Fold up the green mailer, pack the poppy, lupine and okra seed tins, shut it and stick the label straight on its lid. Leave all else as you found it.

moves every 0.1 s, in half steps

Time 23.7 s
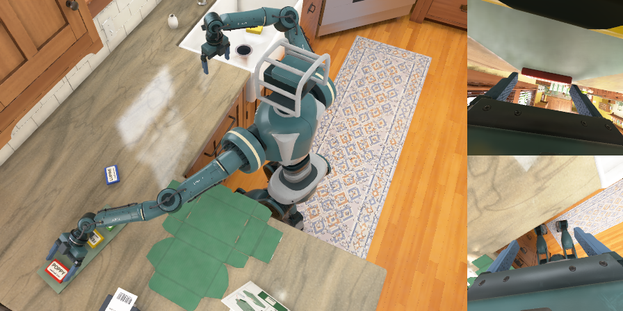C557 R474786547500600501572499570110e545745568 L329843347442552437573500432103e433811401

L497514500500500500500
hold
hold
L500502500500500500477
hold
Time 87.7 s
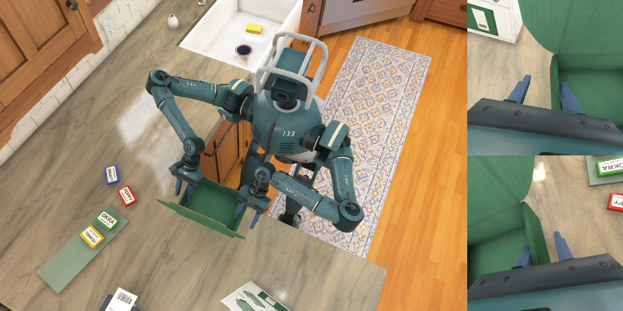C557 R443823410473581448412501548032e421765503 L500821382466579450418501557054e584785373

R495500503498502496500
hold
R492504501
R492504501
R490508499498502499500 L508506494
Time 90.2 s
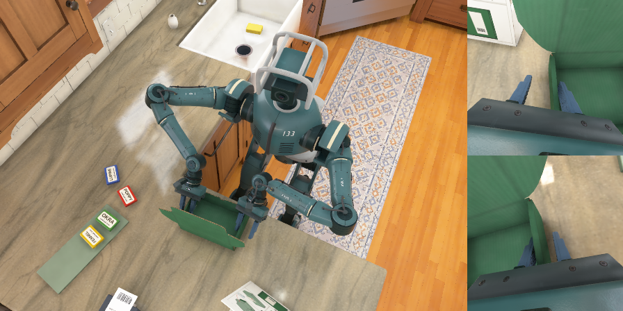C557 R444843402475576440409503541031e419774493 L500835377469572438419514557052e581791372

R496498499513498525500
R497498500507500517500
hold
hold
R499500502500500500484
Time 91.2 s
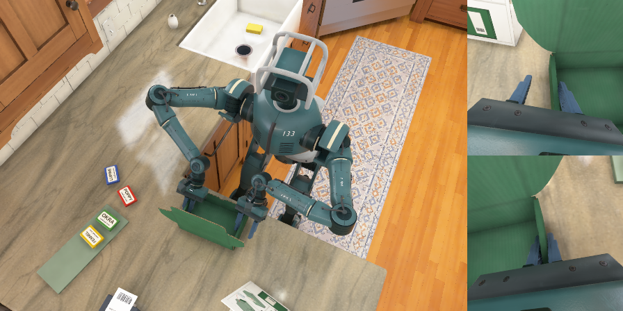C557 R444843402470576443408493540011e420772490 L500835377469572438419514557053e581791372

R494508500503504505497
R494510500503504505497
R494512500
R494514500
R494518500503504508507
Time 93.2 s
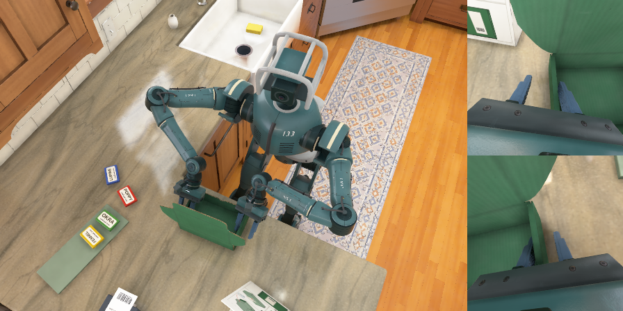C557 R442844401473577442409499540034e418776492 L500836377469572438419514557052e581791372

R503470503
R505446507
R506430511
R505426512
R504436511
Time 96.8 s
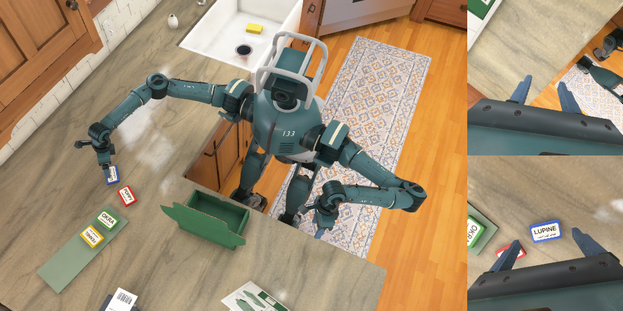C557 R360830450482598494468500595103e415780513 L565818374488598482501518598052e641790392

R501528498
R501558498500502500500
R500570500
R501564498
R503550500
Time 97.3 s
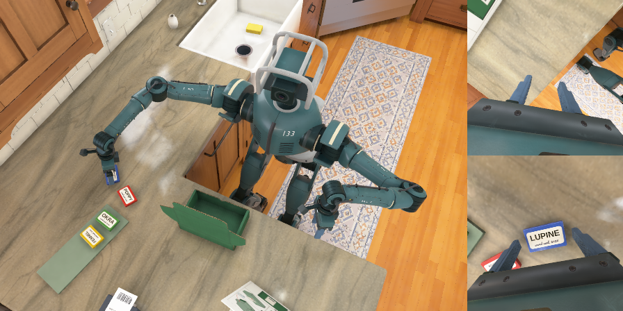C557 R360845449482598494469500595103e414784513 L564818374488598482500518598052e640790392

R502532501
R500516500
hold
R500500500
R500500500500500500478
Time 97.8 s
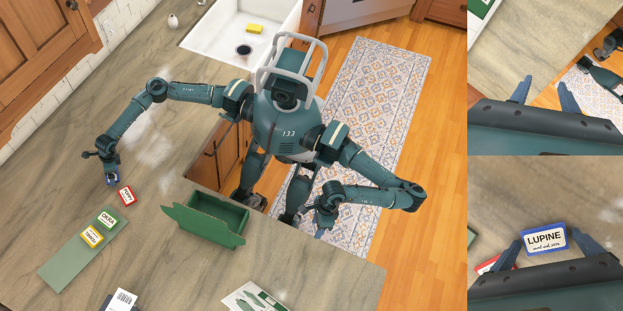C557 R360848450482598494469500595102e414786513 L565818374488598482500518598052e640790392

hold
hold
hold
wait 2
R500494500500500500496
R504472498
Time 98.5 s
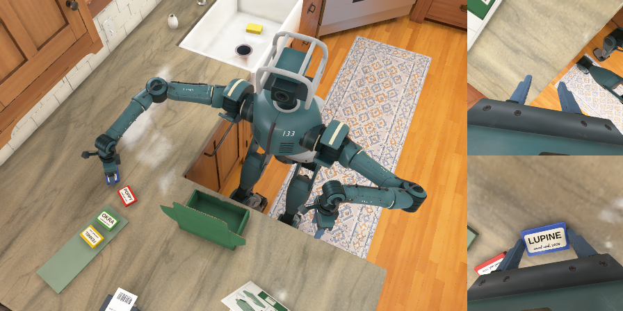C557 R360848450482598494469500595084e414786513 L564818374488598482500518598052e640790392

R510446495500502500500
R522428490500506500500
R534426482500508500500e505466497
R553440472500512500500
R571456467501514498500
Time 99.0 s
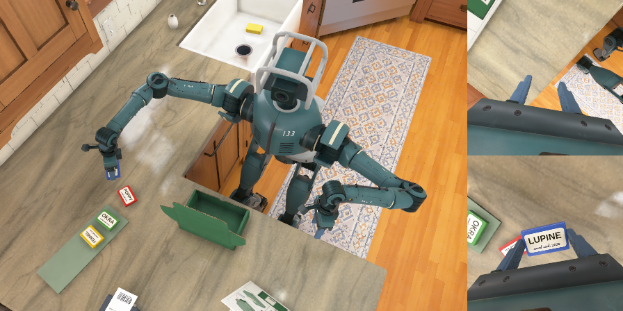C557 R368830446481598495476501597084e416779514 L565818374488598482500518598052e640790392

R584472462501514498500
R593486457500514500500
R599494453500516500500
R600496455498516499500e505478473
R600496455500516497500e508474467
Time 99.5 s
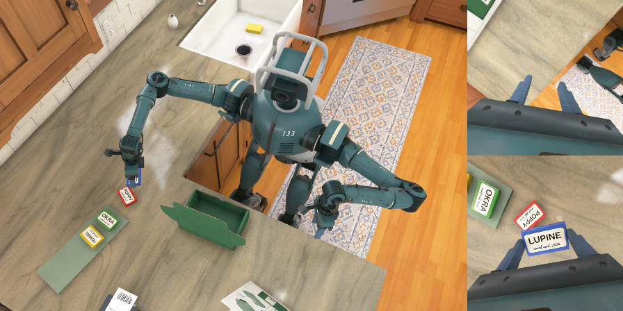C557 R394826434481598498490500599084e417774510 L564818374488598482500518598052e640790392

R599496456501516498500e509478460
R600498455500514500500e511478454
R598498455498514499500e515476449
R598496455498516499500e517476444
R599496456500516500500e523476437
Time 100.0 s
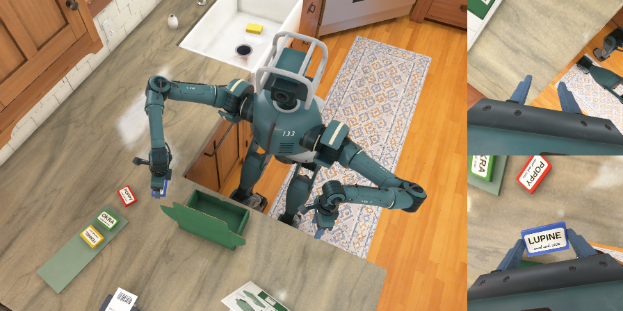C557 R421825422481598500505501600084e421768496 L564818374488598482500518598052e640790392

R599496456501516498500e527478433 L500500500
R599496456500514497500e532478433
R600498455498514499500
R599496453500516500500
R599496453500516500500
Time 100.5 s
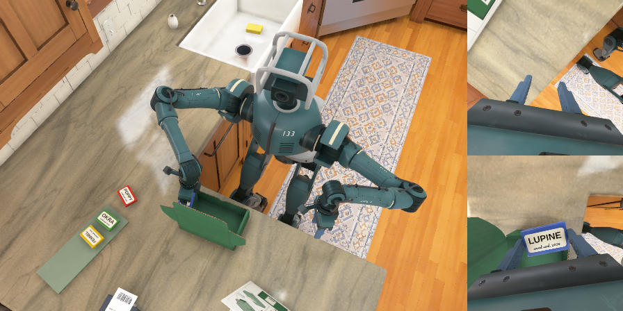C557 R449825410481598504520500598084e430762477 L564818374489598482500518598052e640790392

R598498455498514499500
R596498454498514499500e559488432
R593500448500516500500
R584504446500514500500
R574508448500512500500
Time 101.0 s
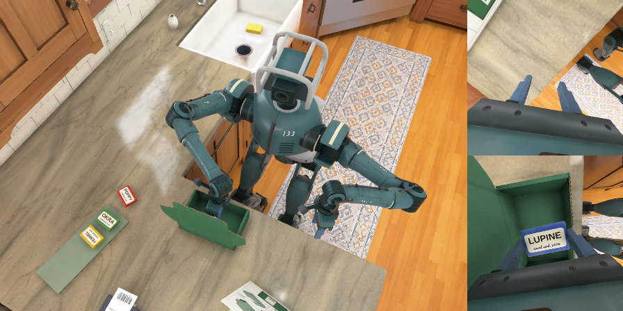C557 R475825397482598507533500594084e447760457 L565818374488598482500518598052e640790392

R557510456497510500500
R540508466497508500500
R520504483
R507500495
hold
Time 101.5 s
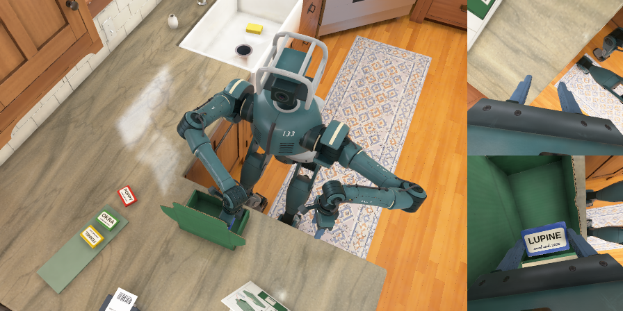C557 R485826389482598507539501592084e456763450 L564818374488598482500518598052e640790392

hold
R497526500
R494554500
R496568502
R497566500e498522490
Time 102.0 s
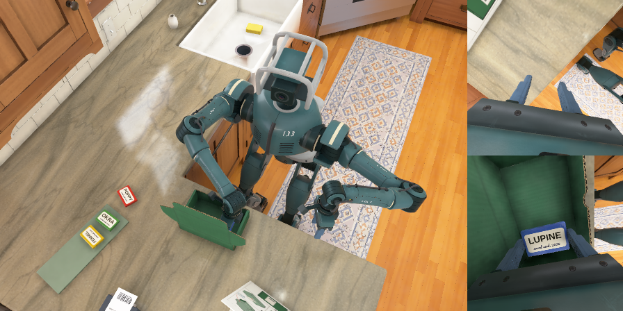C557 R484838390482598507539500592084e455767448 L564818374488598482500518598052e640790392

R500556500
R502544501
R502530501
R500520500500500500511
R500510500
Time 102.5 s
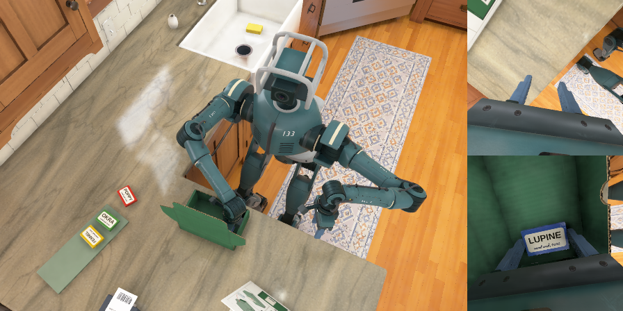C557 R484848390482598507539500592090e455771446 L564818374488598482500518598052e640790392

hold
hold
R500494500
R500470500
R500442500
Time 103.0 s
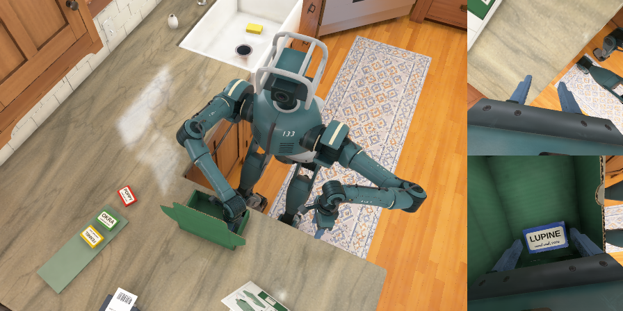C557 R484843390482598507539501592095e455770447 L564818374488598482500518598052e640790392

R498424506498504499500
R493420515498508499500
R482430527496516499500
R471444533491522498500
R455464540490528496500
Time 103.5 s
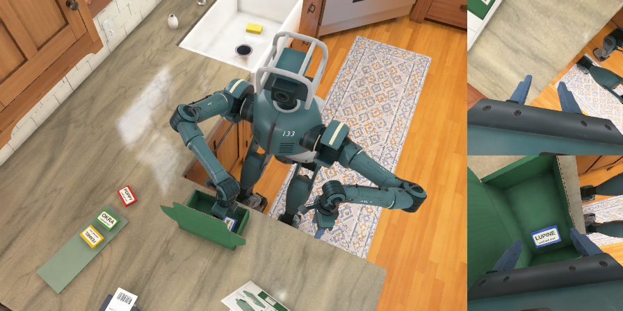C557 R479825396485599504551505586095e449760455 L565818374488598482500518598052e640790392

R439480543490532496500e448478563
R425494541490534496500e448486566
R418502537489534498500
R416506536489534498500
R416506536490534496500
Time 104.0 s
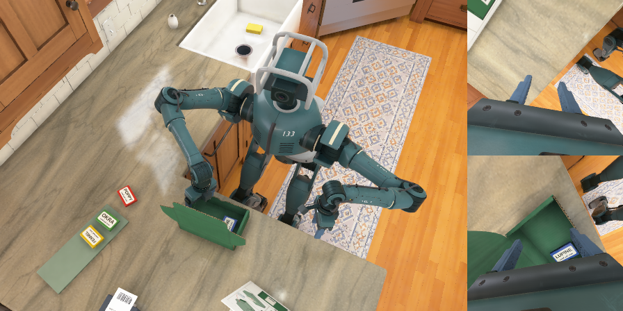C557 R458824406488599497576511564095e435758474 L564818374488598482500518598052e640790392

R413506536487534497500
R413506536487534497500
R414506534489534498500e468512567
R414506534489534498500e473512567
R414504534489534498500e475518566
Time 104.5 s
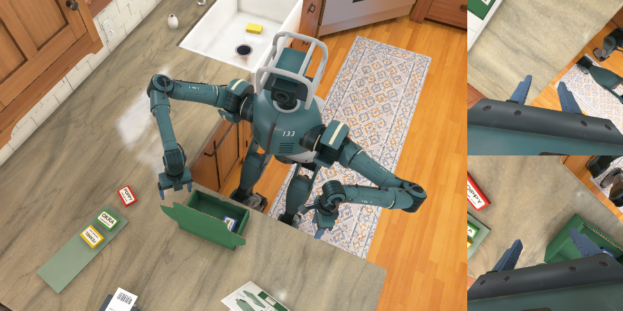C557 R434825416489599488593514534095e424762493 L565818374488598482500518598052e640790392

R413506533490534496500e477524560
R415504521488534495500e479530548
R414502507489534498508e482534532
R414500492489534498500
R415496476489534498500
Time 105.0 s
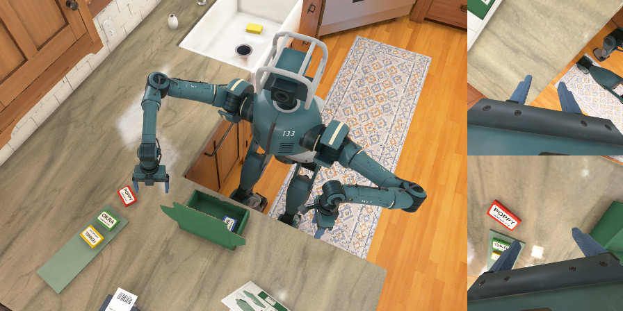C557 R410826418488597481599512500103e419770504 L564818374488598482500518598052e640790392

R414494465489534498500
R414494459487534499500
R412494458487534499500
R415494458487532497500
R416498456487534497500
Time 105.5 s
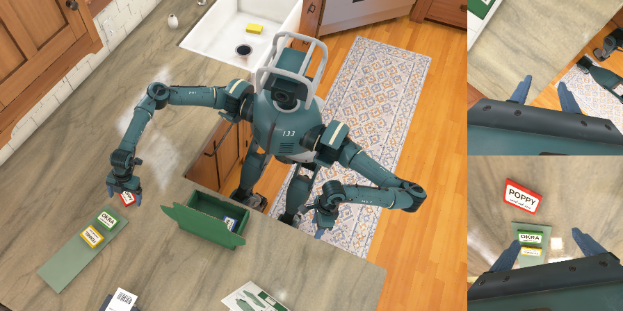C557 R386824407484595474594507467103e419773494 L564818374488598482500518598052e640790392

R418504458487534499500
R422508459487532499500
R428512464490528499500
R443512469492522501500
R460510476492516501500
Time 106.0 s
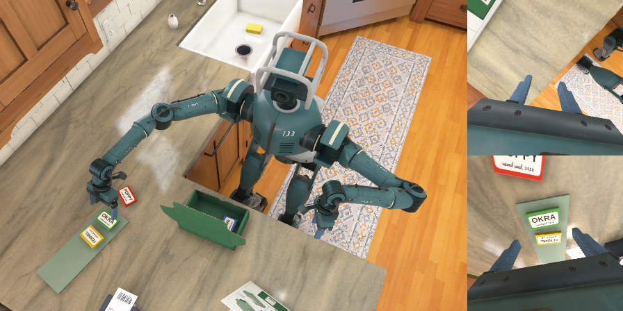C557 R367827397479593470582501443103e424780475 L564818374488598482500518598052e640790392

R479506487
R494502495499502502500
hold
hold
hold
hold
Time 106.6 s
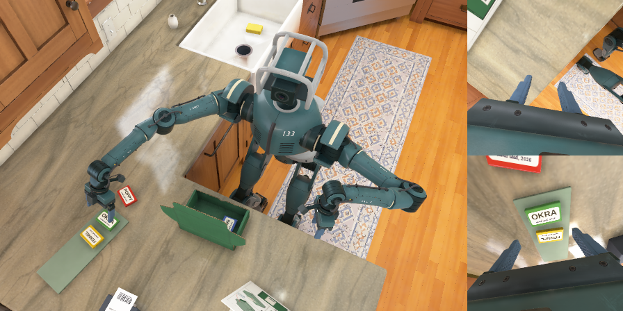C557 R365828396477593470581500441103e425783471 L564818374488598482500518598052e640790392

R504530498
R508558497
R507570498
R504564498
R503548500
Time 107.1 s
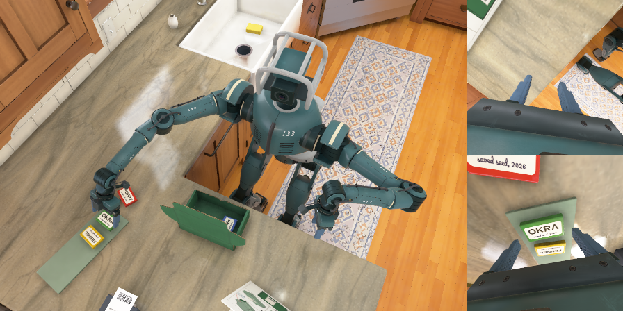C557 R367841396477593470581501441103e423787473 L564818374488598482500518598052e640790392

R502532501
R500516500
hold
hold
R500498500500500500477
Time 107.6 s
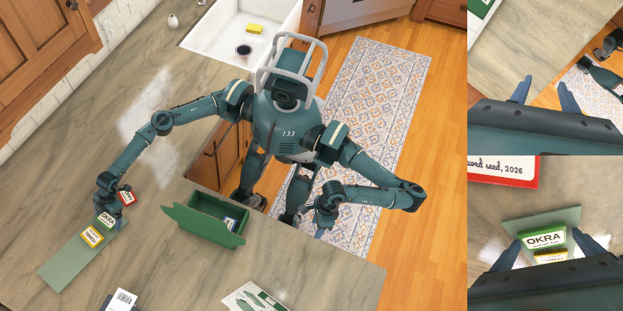C557 R367846396478593470581500441103e423789473 L565818374488598482500518598052e640790392

hold
hold
hold
hold
hold
R500496500
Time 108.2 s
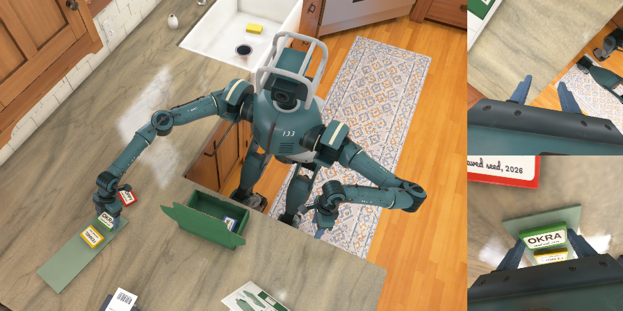C557 R367845396478593470581500441084e423789473 L564818374488598482500518598052e640790392

R503474500500498500500
R508450499500496500500
R517436499500488500500
R527432500500482500500e499458520
R540442506501474498500e495458536
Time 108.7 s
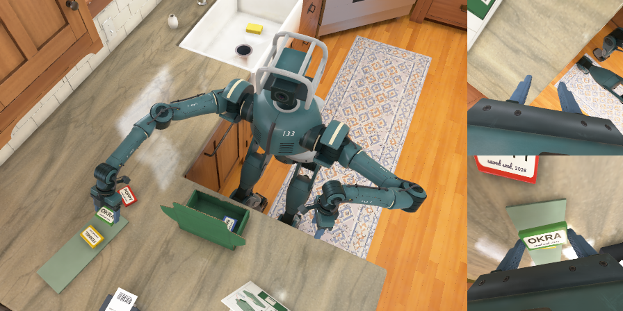C557 R372831396480592467587501450084e423782476 L564818374488598482500518598052e640790392

R555456513501468498500
R564472521498466499500
R569484531498464499500
R572494536501464498500
R576500540501464498500
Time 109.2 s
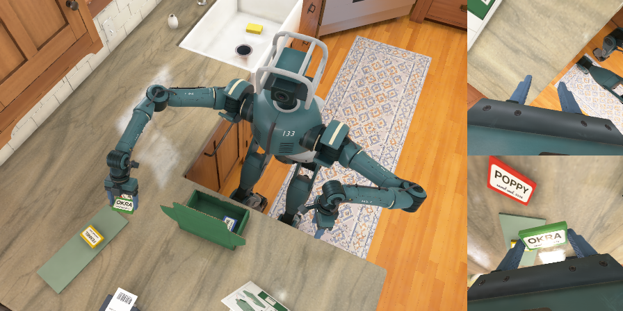C557 R390825404492593463598501481084e418776494 L564818374488598482500518598052e640790392

R575502542500464497500
R575502542500462497500
R575502542501464498500
R575504542500464500500e498502548
R575502536500464500500
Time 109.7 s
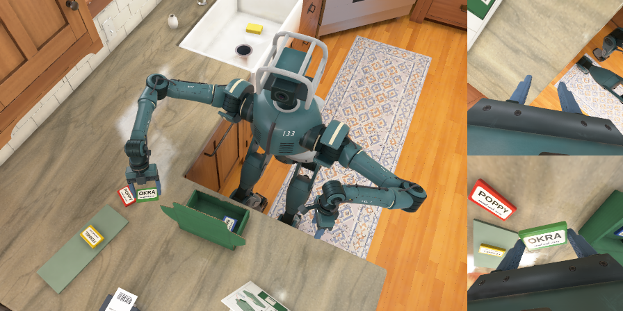C557 R411826415505593462599501516084e416777510 L564818374488598482500518598052e640790392

R577500530501464498500
R578498514501464498500
R576498498501464498500
R577498482501464498500
R580496472498464499500
